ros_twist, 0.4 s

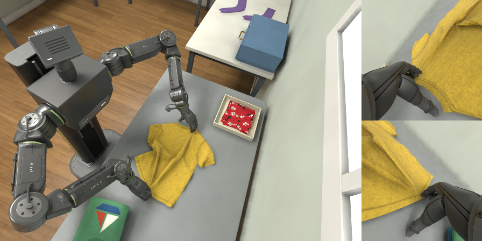R 475 -150 814, -3 0 -100, 100 2 -3, 80, tips 12 -8 104, 17 80 106, 4 88 105, -10 88 102, -23 87 86. L 488 260 814, -1 0 -100, -97 22 1, 81, tips 13 9 104, 18 -88 105, 3 -88 105, -11 -89 102, -23 -86 87. Base. Camera 669 -321 1797, -19 51 -84, 87 49 10

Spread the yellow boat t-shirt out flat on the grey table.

right_twist: {linear: {x: -0.001, y: 0.011, z: 0.069}, angular: {x: 0.00, y: -0.03, z: -0.04}}
right_gripper: {position: 0.074}
right_thumb: {thumb_x: 0.000, thumb_y: 0.010, thumb_z: 0.001}
right_index: {index_x: 0.004, index_y: 0.003, index_z: -0.002}
right_middle: {middle_x: 0.001, middle_y: -0.005, middle_z: -0.001}
right_ring: {ring_x: -0.001, ring_y: -0.008, ring_z: 0.000}
right_little: {little_x: 0.000, little_y: 0.001, little_z: 0.000}
left_twist: {linear: {x: 0.003, y: -0.013, z: 0.068}, angular: {x: 0.00, y: 0.00, z: 0.00}}
left_gripper: {position: 0.077}
left_thumb: {thumb_x: 0.000, thumb_y: -0.007, thumb_z: 0.001}
left_index: {index_x: 0.000, index_y: 0.010, index_z: -0.001}
left_middle: {middle_x: 0.002, middle_y: 0.003, middle_z: -0.001}
left_ring: {ring_x: 0.000, ring_y: 0.005, ring_z: 0.000}
left_little: {little_x: 0.000, little_y: -0.001, little_z: 0.000}
cmd_vel: {linear: {x: 0.000, y: 0.000}, angular: {z: 0.000}}
